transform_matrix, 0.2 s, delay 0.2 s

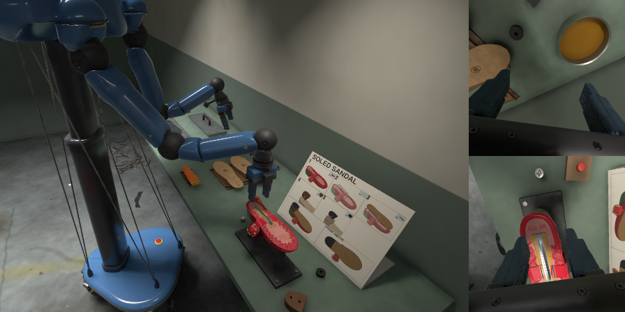R 622 -301 1013, -2 -1 -100, 86 50 -2, 49. L 492 342 1007, 28 9 -95, 17 97 14, 94. Base. Camera 526 -1101 1641, 0 86 -51, 100 2 4
right matrix: -0.502 0.865 -0.017 0.622 0.865 0.502 -0.009 -0.301 0.001 -0.019 -1.000 1.013; gripper: 0.049
left matrix: -0.943 0.174 0.283 0.492 0.207 0.974 0.091 0.342 -0.260 0.144 -0.955 1.007; gripper: 0.094
base: 0.000 0.000 0.000

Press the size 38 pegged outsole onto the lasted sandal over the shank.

right matrix: -0.503 0.864 -0.030 0.593 0.864 0.502 -0.020 -0.204 -0.002 -0.036 -0.999 0.994; gripper: 0.094
left matrix: -0.943 0.174 0.284 0.492 0.207 0.974 0.090 0.343 -0.261 0.144 -0.955 1.007
